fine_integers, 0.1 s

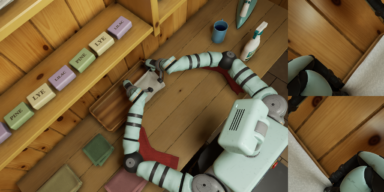R 699 -54 981, 26 4 -97, 95 16 26, 0, tips 13 27 104, 18 41 105, 4 39 105. L 698 101 982, 26 -3 -97, -96 13 -26, 0, tips 13 -25 104, 18 -39 104, 4 -38 105. Base. Camera 183 319 2059, 36 -20 -91, -70 -70 -12
69905,-5372,98134,19108,22513,2972,40,1264,2716,10428,1772,4088,10501,399,3945,10549,69847,10115,98177,-19375,22286,-2914,23,1261,-2535,10448,1751,-3858,10428,407,-3779,10502,0,0,0

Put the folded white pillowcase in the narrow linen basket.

72183,-5334,95655,19076,22481,3047,0,1348,3784,10071,1708,3436,10228,413,3445,10271,72120,10141,95695,-19351,22248,-2978,42,1335,-3697,10157,1650,-3380,10235,416,-3393,10290,-17,0,1
